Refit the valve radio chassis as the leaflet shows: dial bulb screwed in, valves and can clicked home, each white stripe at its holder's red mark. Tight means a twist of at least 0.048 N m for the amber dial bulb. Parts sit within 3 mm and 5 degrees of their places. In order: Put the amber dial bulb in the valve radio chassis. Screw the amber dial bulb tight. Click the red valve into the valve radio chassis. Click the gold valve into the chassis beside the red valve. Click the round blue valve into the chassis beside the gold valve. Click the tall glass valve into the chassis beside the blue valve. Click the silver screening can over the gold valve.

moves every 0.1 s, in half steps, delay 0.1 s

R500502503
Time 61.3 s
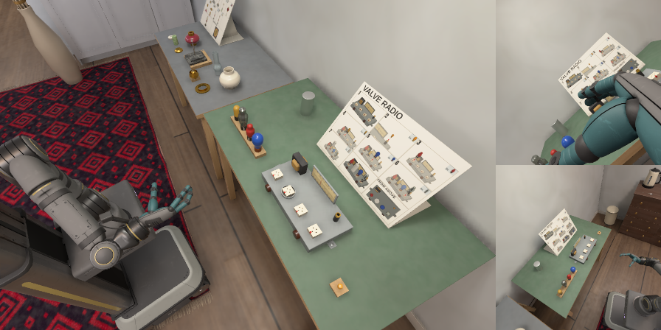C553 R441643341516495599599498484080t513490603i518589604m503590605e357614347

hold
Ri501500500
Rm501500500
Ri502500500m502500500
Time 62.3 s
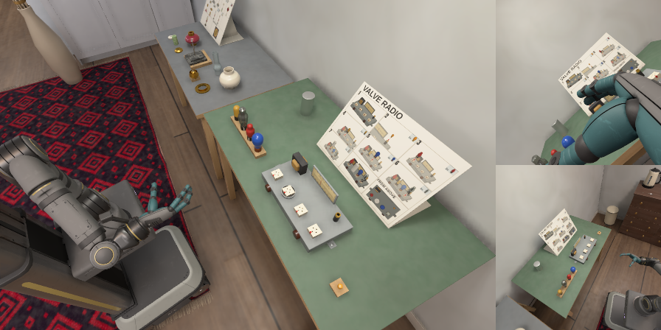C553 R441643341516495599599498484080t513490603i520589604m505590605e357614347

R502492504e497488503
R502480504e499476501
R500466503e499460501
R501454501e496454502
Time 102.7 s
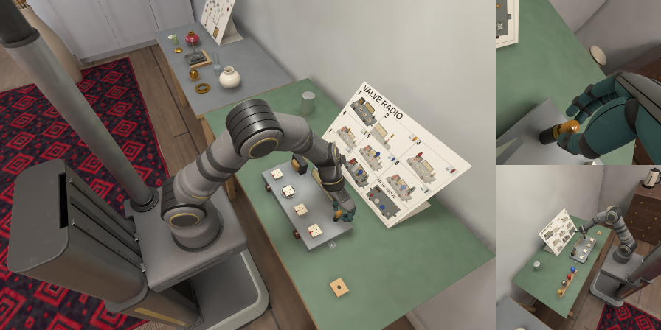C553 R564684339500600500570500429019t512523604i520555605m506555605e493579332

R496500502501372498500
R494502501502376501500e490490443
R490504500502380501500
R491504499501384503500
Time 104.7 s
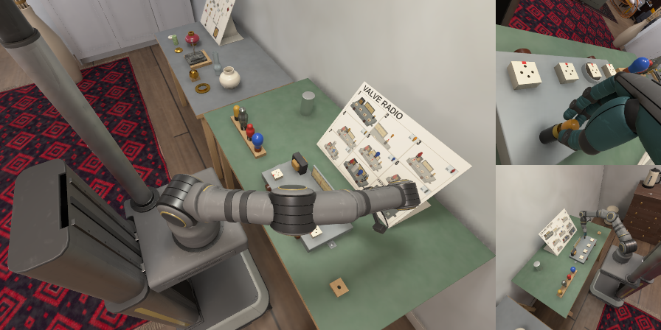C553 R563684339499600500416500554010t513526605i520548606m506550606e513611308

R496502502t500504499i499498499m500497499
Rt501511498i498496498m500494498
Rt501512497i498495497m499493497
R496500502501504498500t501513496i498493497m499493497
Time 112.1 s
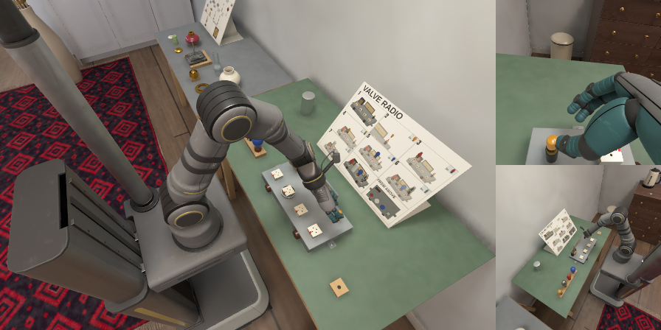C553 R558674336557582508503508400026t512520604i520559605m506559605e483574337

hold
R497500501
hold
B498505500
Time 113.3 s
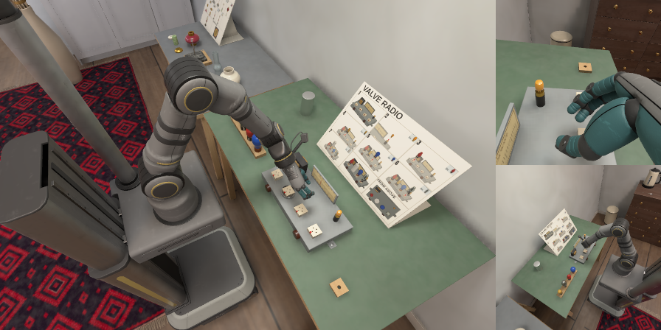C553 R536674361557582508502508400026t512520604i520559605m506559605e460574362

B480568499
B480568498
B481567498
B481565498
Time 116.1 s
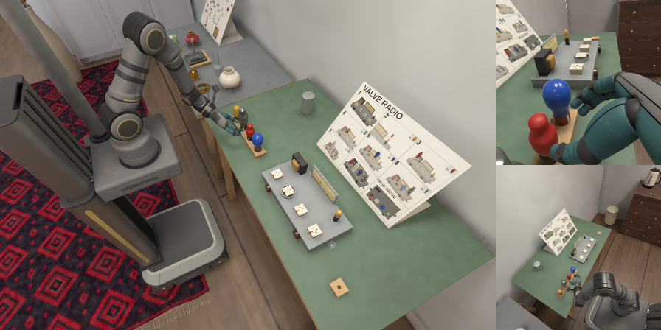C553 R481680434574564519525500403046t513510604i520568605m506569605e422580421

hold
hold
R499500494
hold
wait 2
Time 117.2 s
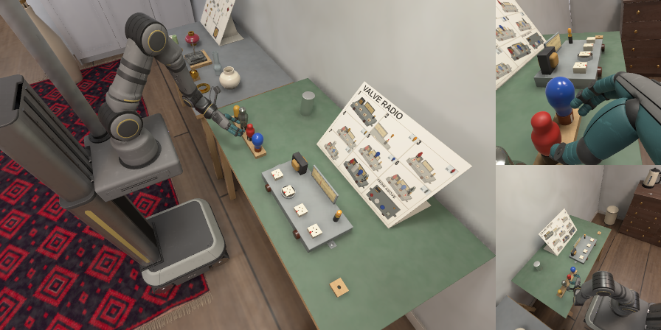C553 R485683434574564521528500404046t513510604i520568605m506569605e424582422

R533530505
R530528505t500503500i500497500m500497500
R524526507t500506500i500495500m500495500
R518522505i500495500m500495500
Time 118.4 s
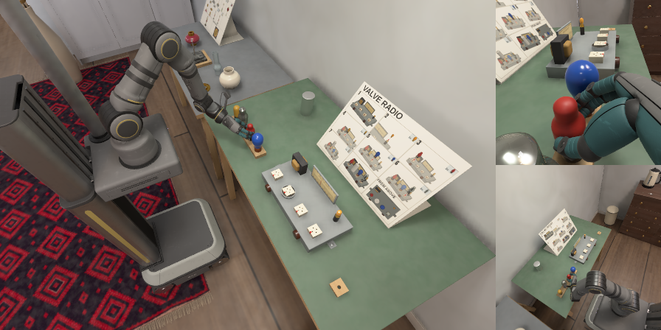C553 R492690436573564524531501405030t513518604i520561605m505561605e430588425

R497482498
R497464498
R499440497500506500500
R502424494500512500500
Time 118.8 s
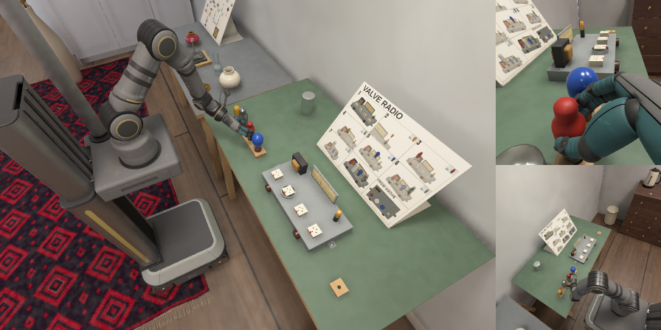C553 R492684436573565523530500405030t513518604i520560605m506561605e427584423

R510404485500520500500
R522392471500524500500
R536396449500528500500
R547414425500530500500
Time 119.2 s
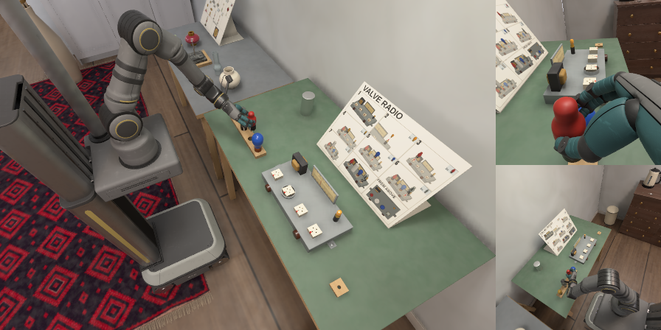C553 R496667432575565513517501401030t513518604i520560605m506561605e419575414

R552444403498530499500
R555474388498530499500
R552500381498528499500
R549518379501530498500
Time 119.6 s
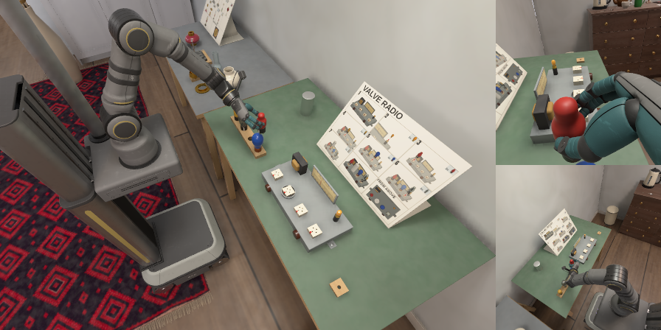C553 R506660414576565499499500400030t513518604i520560605m506561605e420574409

R543532377501530498500
R541540381501530498500
R535550393500526500500
R529556409500524500500t503519495
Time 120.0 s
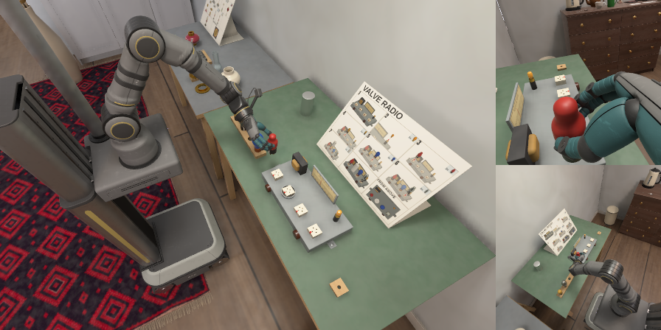C553 R514666393575565486481500402030t513518604i520560605m506561605e429578407

R519554438500518500500
R509546465498514499500
R502530487
R496514495
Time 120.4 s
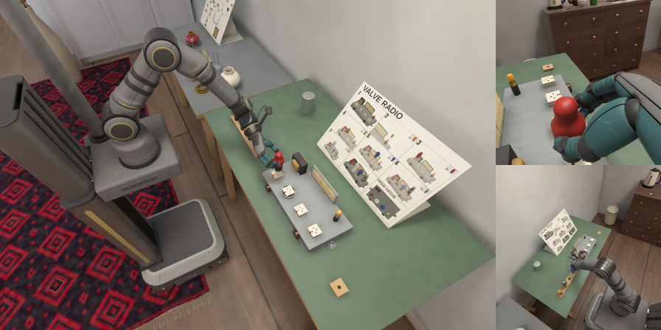C553 R517675384573564478471500404030t514518604i520560605m506561605e436585407

hold
hold
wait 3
R495508497501498503500
R495516497
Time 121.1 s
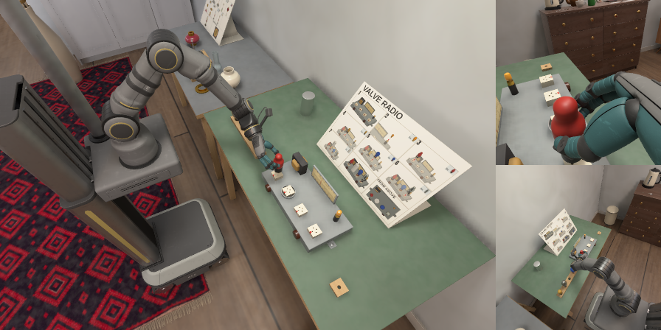C553 R517675384573564478471500404030t514518604i520560605m506561605e436585408

R495520497501498503500
R497516498
R497512498
R497512498
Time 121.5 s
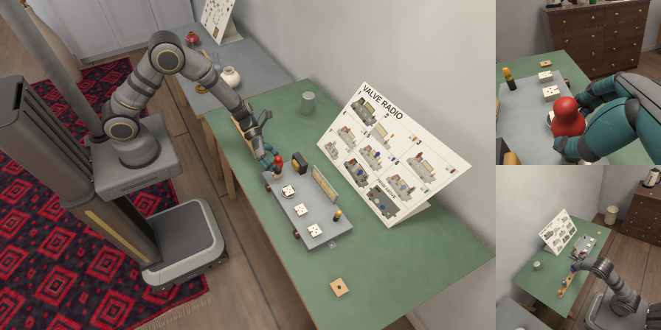C553 R517678384572566479472500404030t514518604i520560605m506561605e438586408

hold
hold
hold
R497510498t501523494i498488497m499489497
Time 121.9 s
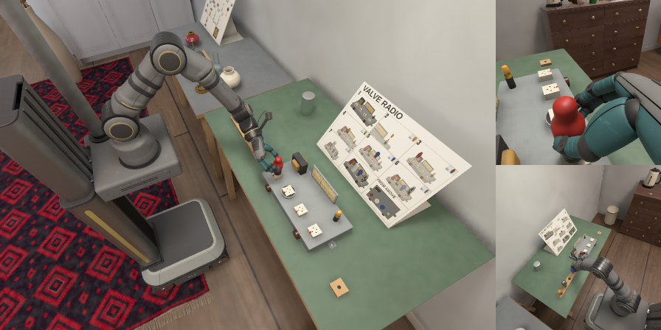C553 R517679384573566479472500404030t514518604i520560605m506561605e438587408

R497516498500498500500t503534487i498482494m499484494
R497522498t503536486i498481494m499483494
R497526498t502536484i497480493m499482493
R497526498502498501500t502537484
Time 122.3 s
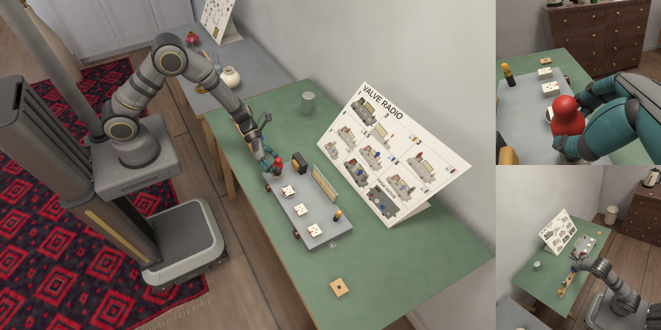C553 R517681384573565479473500404029t515518604i521560605m506560605e439588409

R497528498
R498526499501496503500
R498518499
R498512499
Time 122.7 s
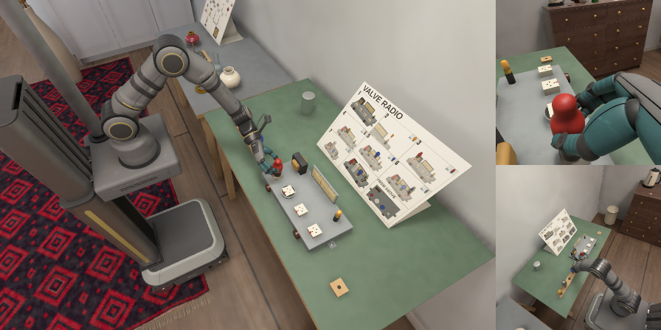C553 R516682384573565480474499403029t517519604i520560605m506559604e440589409

R499504497
R499498497
R499494497
hold
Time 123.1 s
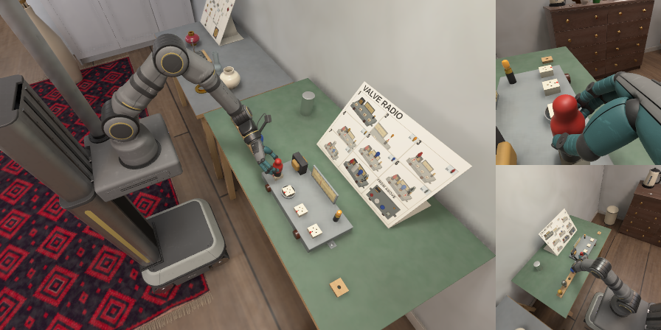C553 R516682384572566480475499403029t515518604i520560605m505560605e439588409

R497496498
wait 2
Rt503529490i499485496m500486495
Rt501510498i500495499m500495499
R497498498498498499500t500499500i500501500m500501500
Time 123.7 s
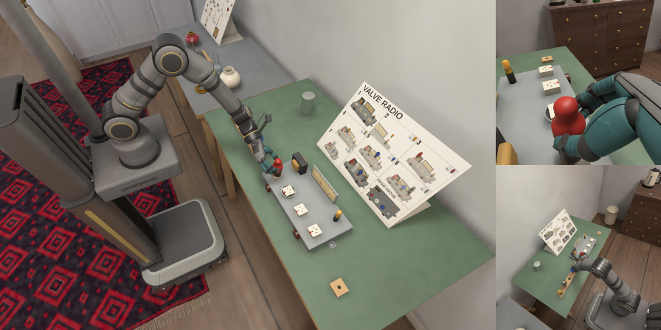C553 R517682384572566480474499403029t514518605i520560605m505560605e439588408

Rt500499500m500501500
Rt500499500i499502500m500502500
R497500498500500500500t500499500i500502500m500502500
Rt500494499i500506500m500505500
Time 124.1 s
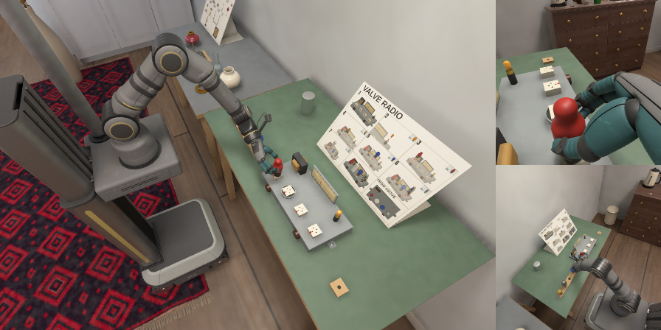C553 R517681384573566480475499403035t514515605i519563605m505563605e439588409

Rt500491499i500508500m500508500
Rt499494500i500506500m500506500
Rt499498500i500501500m500502500
Rt499501500
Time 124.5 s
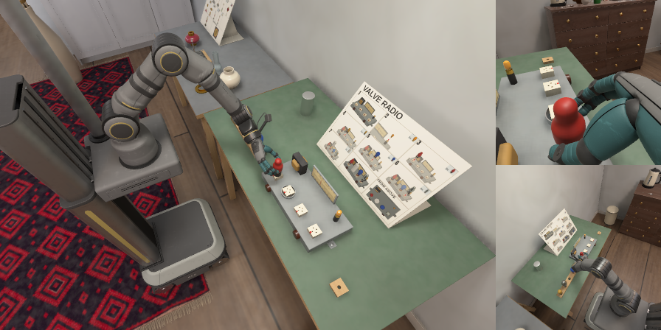C553 R517681384572566480475499403047t513509604i520569605m505569605e439588408

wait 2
R483488501t500501500
R470476506
R454462515500498500500t500506500i500497500m500497500
R445460526500496500500t500502500i500499500m500498500
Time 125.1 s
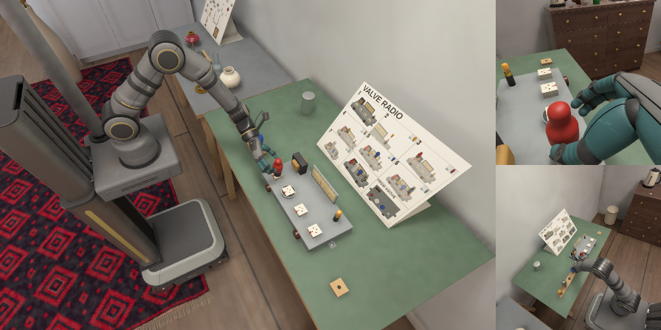C553 R513678386573566481475499403045t513511604i520568605m505568605e435584408

R436464549500490500500t500507500i500496500m500497500
R433474573501484498500t500499500i501500500m501500500
R430484591501482498500m500501500
R431492598501480498500m500501500
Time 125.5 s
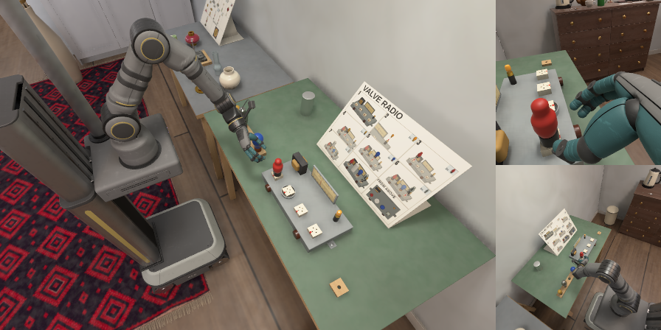C553 R503673395574566486482499402040t513514604i520566605m505566605e428579409

R428498598500480500500i500501500
R428502598500480500500
R427506600500482500500
R430510602501480498500
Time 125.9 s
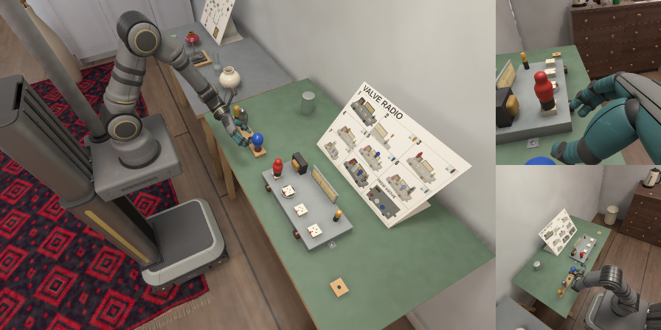C553 R489672416576565496495500400043t513512604i520567605m505567605e421576414

R433514602500480500500
R436516604501480498500
R442518606500480500500
R446522608501480498500
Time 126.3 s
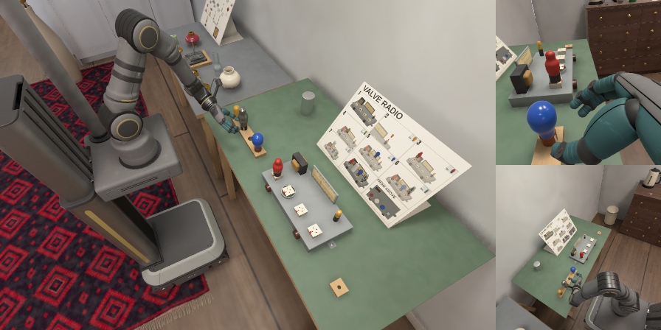C553 R478674435576565505508499400043t513512604i520567605m505567605e419578421

R450522608500480500500
R454524609503480499500
R460524603502482501500
R470524593503484499500
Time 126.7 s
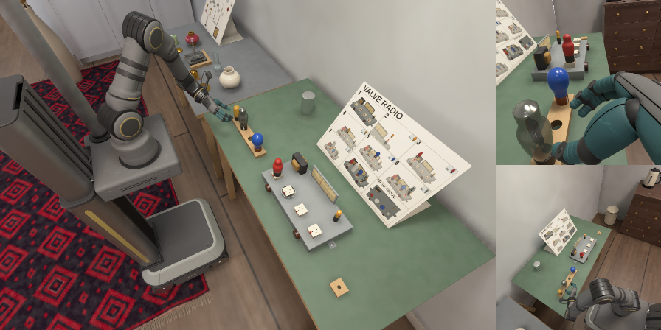C553 R470678455575564515519500402043t513512604i520567605m505567605e418584430

R483522570500486500500
R492520548501490498500
R498514525
hold
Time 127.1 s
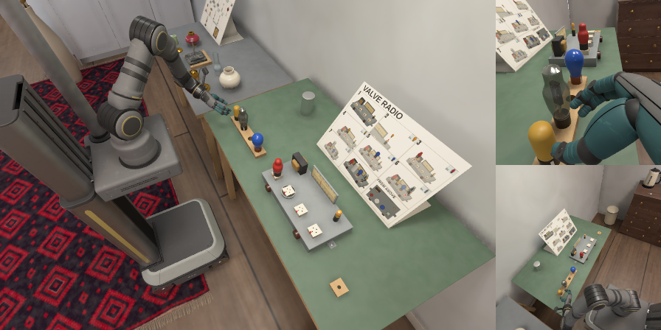C553 R468682465574564519525499403043t513512604i520567605m505567605e418589436

R498502499502498501500
hold
R498500496
R501502498
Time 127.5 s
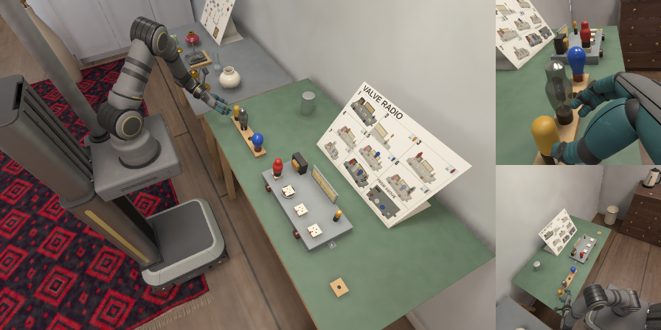C553 R468682466574564520526500403043t513512604i520567605m505567605e418589436

R512512501
R525524502
R534532503
R536534504t500503500i500497500m500497500
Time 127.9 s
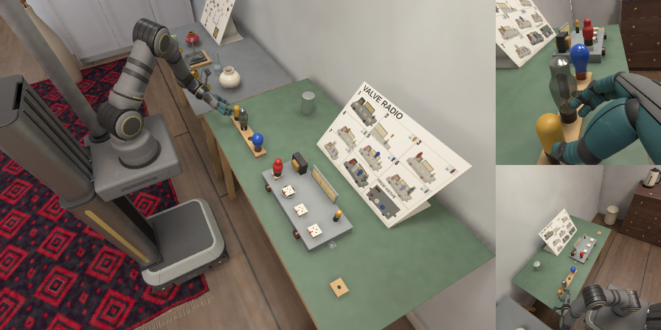C553 R471684466574564520526500403043t513512604i520567605m505567605e420590436

R530530505t500505500i500495500m500495500
R524526504i500495500m500495500
R516516501t500504500i500495500m500495500
Rt500504500i500495500m500495500
